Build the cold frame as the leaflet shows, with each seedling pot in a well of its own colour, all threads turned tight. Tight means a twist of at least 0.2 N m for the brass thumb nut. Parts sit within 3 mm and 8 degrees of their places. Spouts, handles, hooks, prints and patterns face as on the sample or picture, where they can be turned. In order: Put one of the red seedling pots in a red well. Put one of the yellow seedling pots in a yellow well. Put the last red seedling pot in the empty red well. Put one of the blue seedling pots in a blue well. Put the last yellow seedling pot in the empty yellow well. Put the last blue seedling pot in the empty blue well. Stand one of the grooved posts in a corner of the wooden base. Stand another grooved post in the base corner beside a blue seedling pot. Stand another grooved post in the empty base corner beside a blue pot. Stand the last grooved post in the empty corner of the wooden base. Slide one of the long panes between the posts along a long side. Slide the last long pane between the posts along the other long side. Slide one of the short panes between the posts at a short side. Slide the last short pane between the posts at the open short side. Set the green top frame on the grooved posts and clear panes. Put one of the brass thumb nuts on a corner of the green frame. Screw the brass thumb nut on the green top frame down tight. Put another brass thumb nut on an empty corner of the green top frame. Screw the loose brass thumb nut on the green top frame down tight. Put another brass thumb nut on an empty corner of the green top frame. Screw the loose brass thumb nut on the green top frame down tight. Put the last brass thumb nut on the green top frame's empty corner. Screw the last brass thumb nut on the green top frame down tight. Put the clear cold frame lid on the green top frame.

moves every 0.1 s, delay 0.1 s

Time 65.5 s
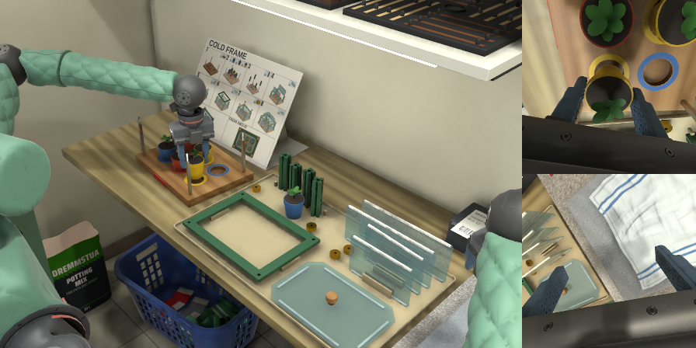C533 R596671421515594531540523411110e535669300 L453711586500600500592500540054e328647605

hold
L498503500500500499500
L498507501
L499509501e505501501
L499508500
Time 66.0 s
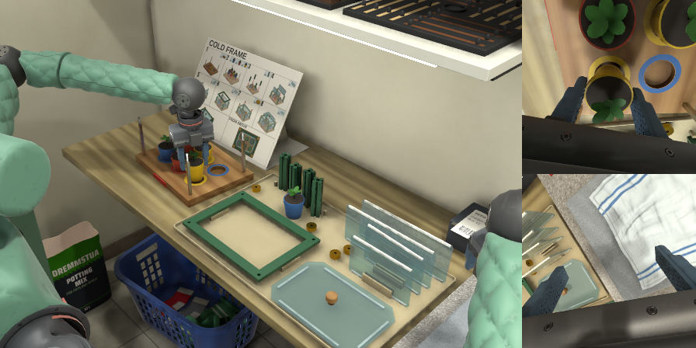C533 R596671421515594531540523411110e535669300 L453714586500600500592500540054e328648605

L499508500
L499508500
hold
L498501500
hold
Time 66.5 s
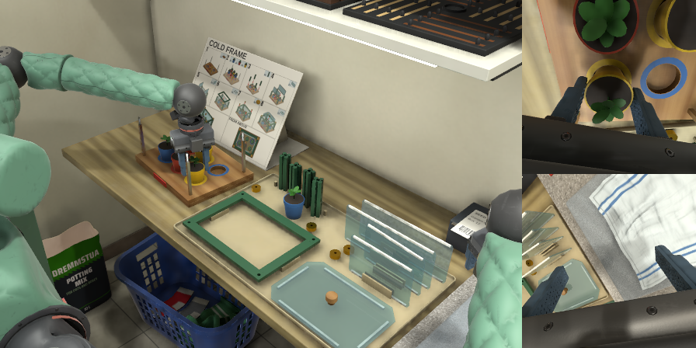C533 R596671421515594531540523411110e535669301 L453717586500600500592500540054e328649605

hold
L499500500500500500509
hold
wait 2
L499494500
L498485500
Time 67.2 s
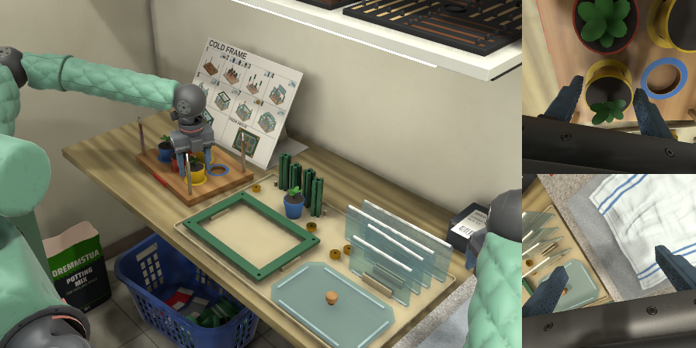C533 R596671421515594531540523411110e535669301 L453718586500600500592500540063e328649605

L499475500
L500468499e503488498
L507469495500501500500e513484498
L519475489500504500500e527483499
L529483485501508500500e537486500
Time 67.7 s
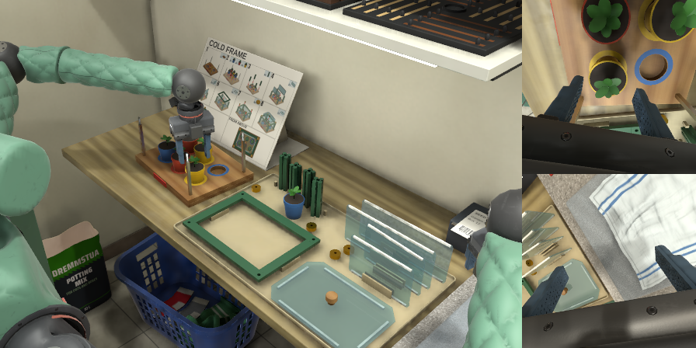C533 R596671421515594531540523411110e535669300 L456704584501600500592500539063e332642604

L534488482500513500500e543487499
L533491481500517500500
L532492482500518500500
L531494482500518499500
L532496482500518499500e542495497
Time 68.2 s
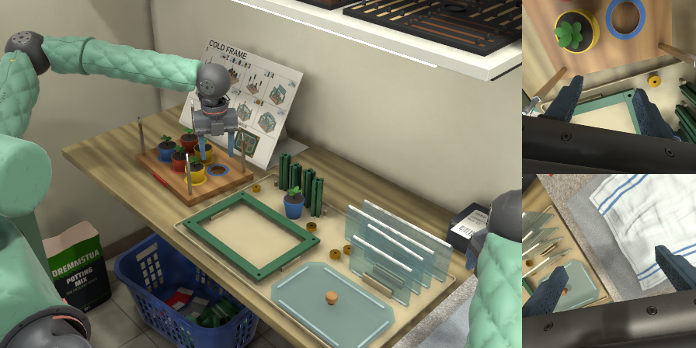C533 R596671421515594531540523411110e535669301 L474699575500600500599500514063e352637603

L533496482500519500500e543493495
L532495482500518500500
L532496482500518500500
L532497482500518499500
L532497482500518499500
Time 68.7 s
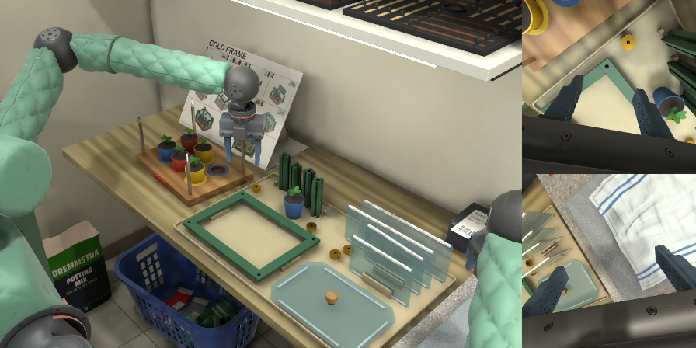C533 R596671421515594531540523411110e535669300 L492698566500600500598500480063e371635601

L532498482500518500500e542501491
L532498482500518500500e542500489
L533500482500518500500e542503489
L533503482500517500500e542507489
L534506481500514499500e544508487
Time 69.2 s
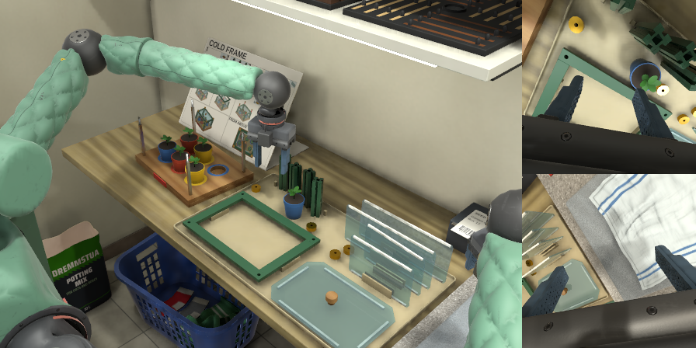C533 R596671421515594531540523411110e535669300 L510698557500600500586500449063e391635596

L529509483500510499500e538509488
L518511490
L508509495
L501504499
hold
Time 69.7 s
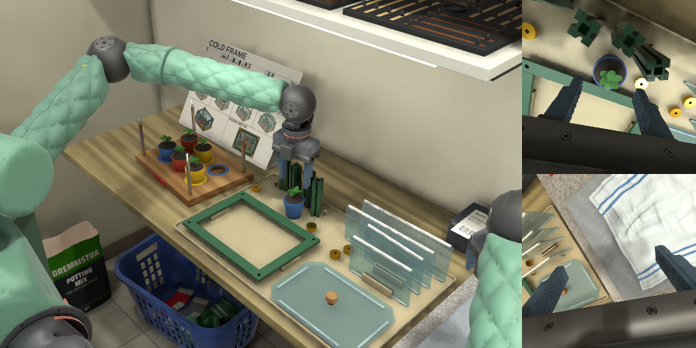C533 R596671421515594531540523411110e535669301 L521703551500600500579500439063e401637593

hold
hold
L499507500500501500505
L498517500
L498528500
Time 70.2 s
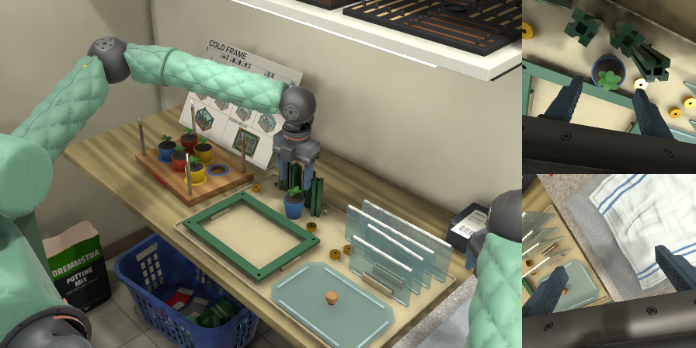C533 R596671421515594531540523411110e535669300 L521705551500600500579500439063e402639594

L498531500e510517501
L499527500e510514500
L498519499e510511499
L498508499
L498501500
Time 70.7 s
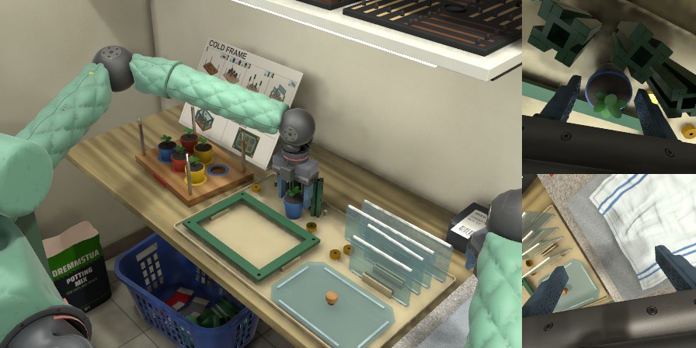C533 R596671421515594531540523411110e535669300 L521719550500600500579500439068e403644595

hold
hold
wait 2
L499498500499500500483
hold
L499499500500500500500
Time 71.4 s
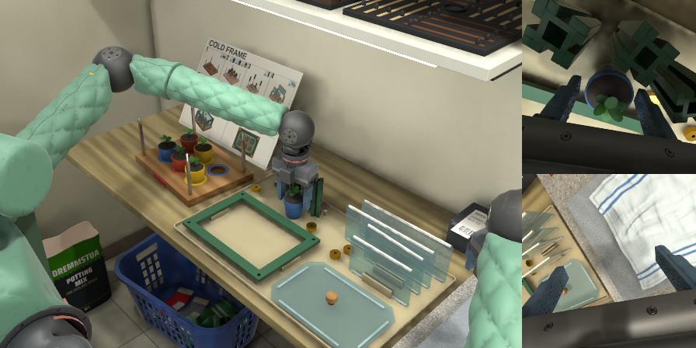C533 R596671421515594531540523411110e535669300 L521719551500600499579500439058e403645595

hold
L498494500
L498484500
L498469501
L498455501e501483494
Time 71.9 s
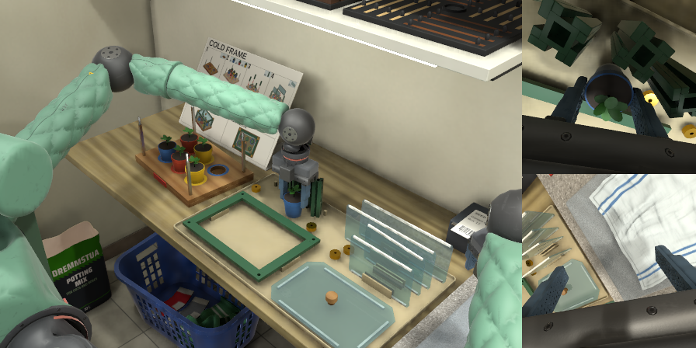C533 R596671421515594531540523411110e535669300 L521715551500600500579500438054e402642594

L495447503500501500500e499479493
L490443508500503500500e493481496
L486451512500508500500e489487499
L483460515500514500500e488492502
L484472514500517500500e490498503
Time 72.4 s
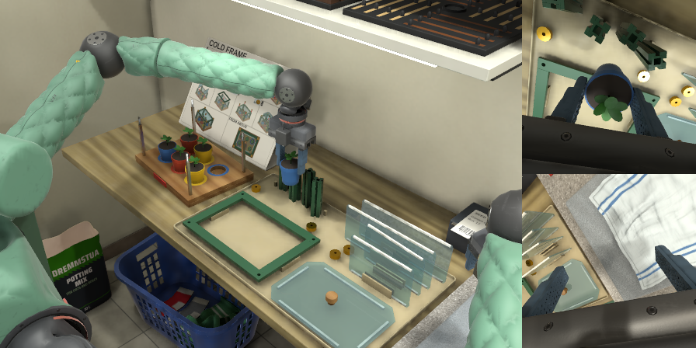C533 R596671421515594531540523411110e535669301 L516688555500600500571500430054e394632594

L486480512500519500500e493503504
L488486510500519500500e495504503
L489488509500520500500
L488488510500519500500
L488490510500519500500
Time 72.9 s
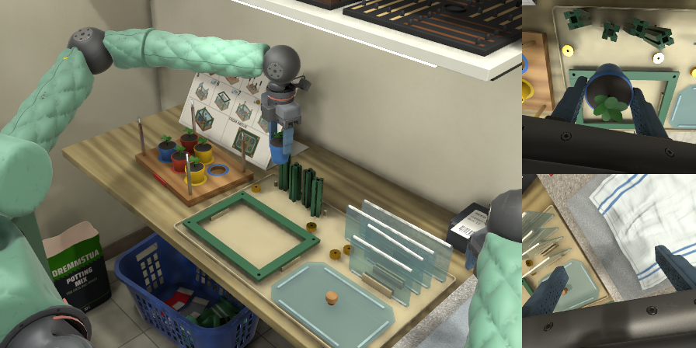C533 R596671421515594531540523411110e535669301 L510681560500600500545500411054e388633596

L488491510500519500500
L488492509500519500500e497505503
L488492510500519500500e496504503
L488492509500519500500e496505503
L488494509500519500500e497508504
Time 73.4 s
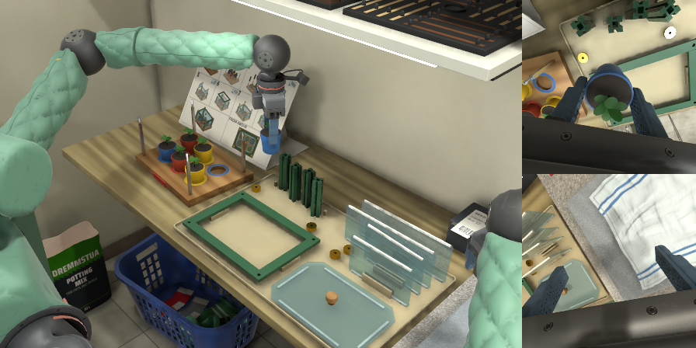C533 R596671421515594531540523411110e535669300 L504677566500600500509500400054e382635599

L488494510500520500500e496507504
L489494510500519500500e496506503
L489494509500519500500e497506503
L488495509500520500500e496508504
L488495510500520500500e495507504
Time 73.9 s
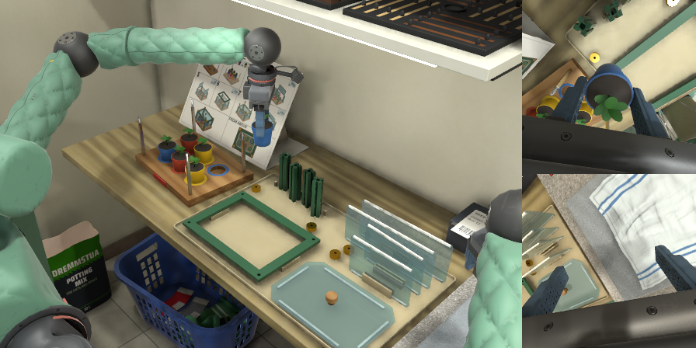C533 R596671421515594531540523411110e535669300 L499674570500600500477500403054e377637601

L488497510500520500500e496508503
L488496509500519500500e496508503
L488496509500519500500e496507503
L488496510500519500500
L488497510500519500500
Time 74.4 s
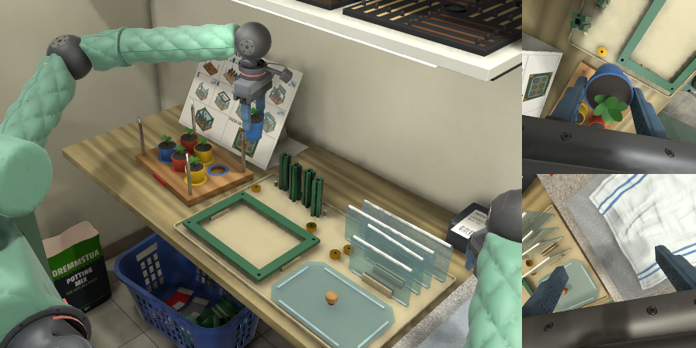C533 R596671421515594531540523411110e535669300 L494673575500600500444500417054e371640603

L488497510500520500500
L488497509500520499500
L489498509500519500500e495507503
L488498509500519500500e495504502
L488498509500519500500
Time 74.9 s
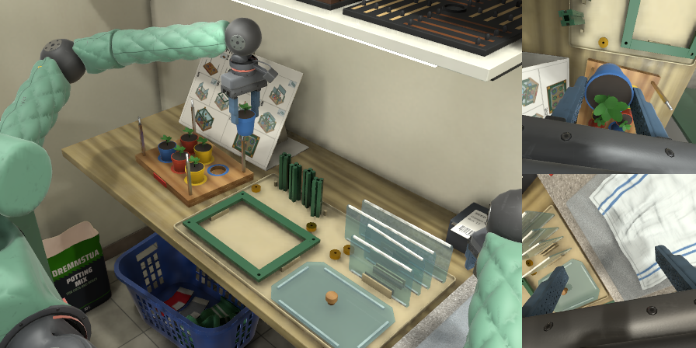C533 R596671421515594531540523411110e535669300 L487672580500600500416500445054e366643605

L488499509500519500500
L489500510500519500500
L488500510500519500500
L488500510500519500500
L488501509500520500500e495506502
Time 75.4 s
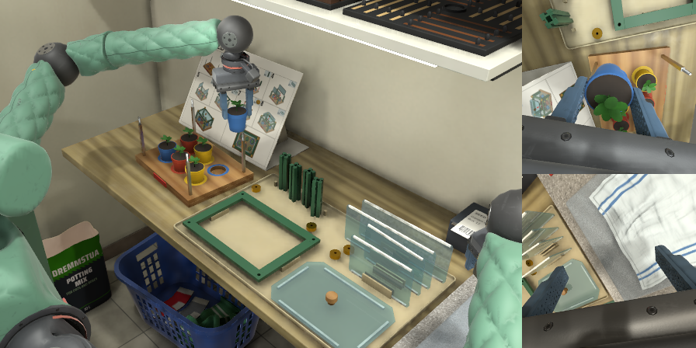C533 R596671421515594531540523411110e535669300 L482673585500600500403500474054e360647606

L488502509500519499500e494506502
L488503509500519499500e494506502
L488504510500520500500
L488505510500520500500
L488507511500519500500
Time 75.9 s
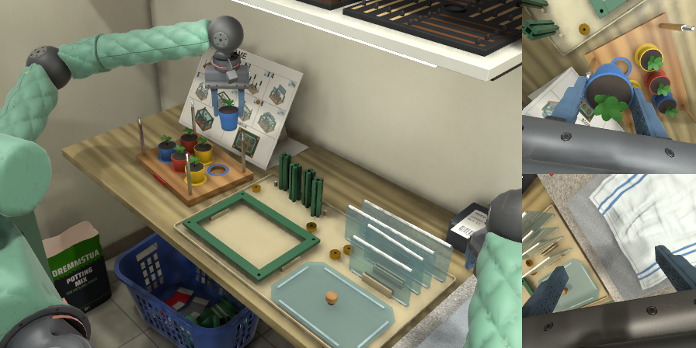C533 R596671421515594531540523411110e535669300 L477675590500600500401500510054e354651607

L486513512500519500500
L483522514500518500500
L483533514500513500500e485519504
L486544511500507500500e486521504
L491551507500503500500e492521503
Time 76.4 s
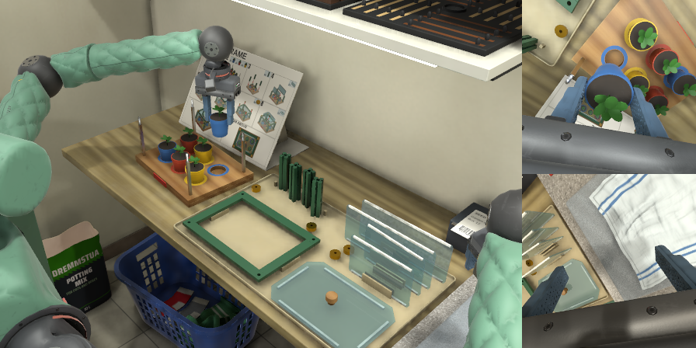C533 R596671421515594531540523411110e535669300 L470687596500600500408500538054e346659609

L495554503e496522503
L498545500e499520503
L499531500e502514502
L498517500
L498506500
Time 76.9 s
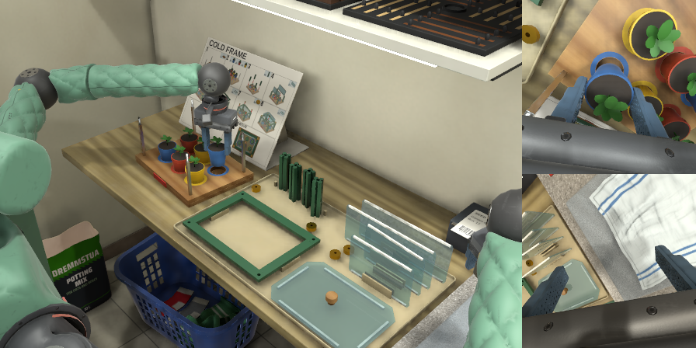C533 R596671421515594531540523411110e535669300 L468710598500600500408500540054e343667610

hold
hold
hold
L499503500
L499506500
L498508500
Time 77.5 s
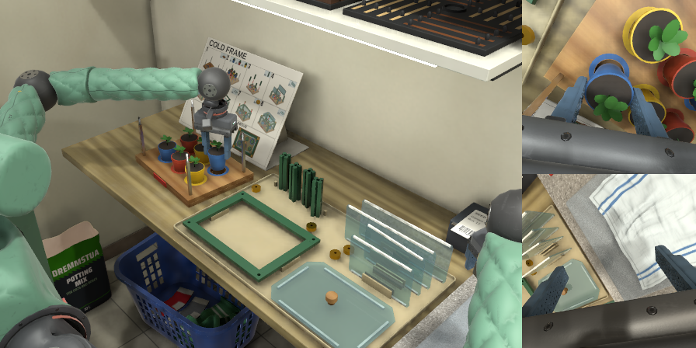C533 R596671421515594531540523411110e535669300 L468712597500600500408500540054e343668610

L498508500
L498508500
L499507500
L499504500
hold
